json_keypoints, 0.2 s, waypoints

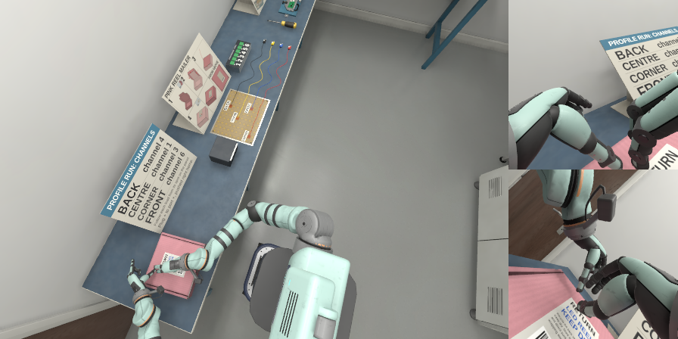R 551 88 107, 51 26 -82, 74 36 57, 22, tips 13 22 105, 18 56 106, 3 57 106. L 637 106 108, 24 -61 -75, -93 9 -37, 60, tips 12 10 103, 13 -87 104, 5 -37 63. Base. Camera 209 -79 1175, 12 -32 -94, -94 -33 0
{"right": {"points": [489.6, 56.1, 205.5, 535.5, 80.1, 95.3, 566.4, 95.2, 119.4], "thumb": [12.8, 22.1, 104.6], "index": [18.0, 56.3, 105.7], "middle": [3.1, 57.0, 105.6]}, "left": {"points": [608.6, 179.8, 198.6, 600.1, 109.8, 93.7, 673.7, 102.3, 122.9], "thumb": [11.8, 10.1, 103.2], "index": [12.8, -87.3, 104.4], "middle": [4.9, -36.9, 62.5]}, "base": [0.0, 0.0, 0.000]}

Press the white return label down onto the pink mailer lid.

{"right": {"points": [523.5, 59.6, 180.0, 571.1, 89.2, 71.7, 599.8, 107.2, 97.6], "thumb": [12.6, 22.1, 104.6], "middle": [3.1, 57.1, 105.6]}, "left": {"points": [623.1, 206.1, 183.7, 613.9, 135.9, 78.7, 688.5, 128.2, 108.3], "thumb": [12.8, 11.1, 103.2], "index": [12.9, -88.6, 103.8], "middle": [4.9, -36.5, 63.1]}, "base": [0.0, -0.1, 0.000]}
